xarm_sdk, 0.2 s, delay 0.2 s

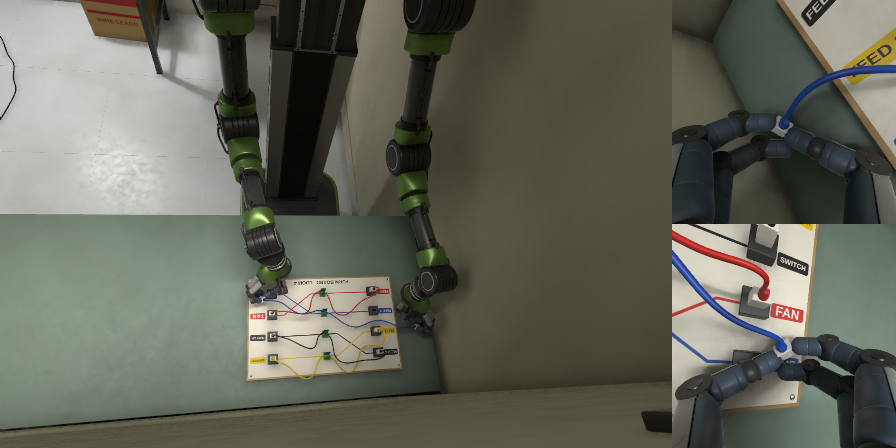R 569 -149 36, 45 -30 -84, 20 -89 42, 2, tips 0 -11 130, 12 15 131, -12 1 127. L 665 309 20, 53 24 -81, -55 -63 -55, 0, tips 0 9 129, 12 -15 131, -12 2 127. Base. Camera 844 -161 1162, -40 20 -89, 8 98 18
right.set_servo_cartesian([568.8, -149.5, 36.4, 153.4, -20.0, 22.2])
right.set_gripper_position(11)
right.move_thumb(0.0, -11.0, 130.1)
right.move_index(11.5, 14.7, 131.3)
right.move_middle(-11.5, 0.6, 127.3)
left.set_servo_cartesian([665.4, 308.6, 20.2, -146.0, -11.7, -48.5])
left.set_gripper_position(0)
left.move_thumb(0.0, 9.4, 128.6)
left.move_index(11.5, -15.4, 131.2)
left.move_middle(-11.5, 1.7, 126.6)
base.move(0.0, 0.0, 0.0)

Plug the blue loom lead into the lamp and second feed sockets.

right.set_servo_cartesian([565.6, -130.4, 47.8, 159.6, -30.0, 11.9])
right.set_gripper_position(0)
right.move_thumb(0.0, -5.9, 127.8)
right.move_index(11.5, 1.1, 122.2)
right.move_middle(-11.5, 0.6, 127.0)
left.set_servo_cartesian([662.2, 283.9, 29.9, -148.7, -25.0, -34.9])
left.move_thumb(0.0, -1.6, 123.6)
left.move_index(11.5, 6.6, 114.3)
left.move_middle(-11.5, 6.1, 123.1)
base.move(0.0, 0.2, 0.0)
